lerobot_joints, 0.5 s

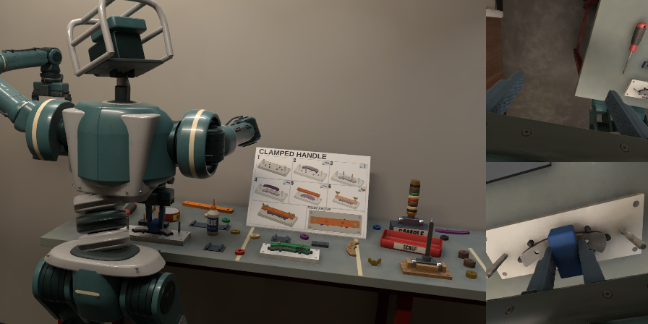R joints 91 11 -113 124 -103 71 -66, 256 -4 848, 1 0 -100, 4 -100 0, 30. L joints -3 119 17 99 121 -97 16, 367 432 1155, 0 0 -100, 0 -100 0, 110. Torso joints 388. Base. Camera -1151 -572 1388, 96 20 -21, 21 -98 5
{"right_j1.pos": 90.7, "right_j2.pos": 10.5, "right_j3.pos": -113.1, "right_j4.pos": 124.1, "right_j5.pos": -103.3, "right_j6.pos": 71.0, "right_j7.pos": -66.2, "right_grip.pos": 27, "left_j1.pos": -3.2, "left_j2.pos": 119.2, "left_j3.pos": 16.7, "left_j4.pos": 99.1, "left_j5.pos": 121.0, "left_j6.pos": -96.7, "left_j7.pos": 16.3, "left_grip.pos": 100, "t1.pos": 388.0, "forward.pos": 0.0, "left.pos": 0.0, "turn_left.pos": 0.0}

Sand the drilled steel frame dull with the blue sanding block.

{"right_j1.pos": 90.8, "right_j2.pos": 14.2, "right_j3.pos": -114.3, "right_j4.pos": 126.8, "right_j5.pos": -105.0, "right_j6.pos": 70.7, "right_j7.pos": -66.9, "right_grip.pos": 19, "left_j1.pos": -3.3, "left_j2.pos": 119.2, "left_j3.pos": 16.8, "left_j4.pos": 99.0, "left_j5.pos": 121.0, "left_j6.pos": -96.7, "left_j7.pos": 16.2, "left_grip.pos": 100, "t1.pos": 387.8, "forward.pos": 0.0, "left.pos": -0.2, "turn_left.pos": 0.0}
